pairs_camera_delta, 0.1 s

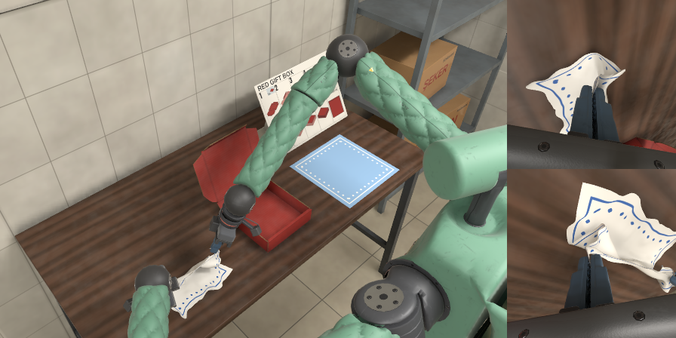R -118 239 1406, -38 73 56, 1 61 -79, 2. L -245 349 1315, -2 35 94, -34 -88 33, 2. Base. Camera 1214, 0 -74 -68

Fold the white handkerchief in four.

R: position x=-11 y=-15 z=-2 rotation rx=-0.9 ry=+5.9 rz=+0.6 grip=-1 | L: position x=-8 y=-12 z=+1 rotation rx=-3.5 ry=-2.3 rz=-4.9 grip=-2 | base forward=+0 left=+0 turn_left=+0.0
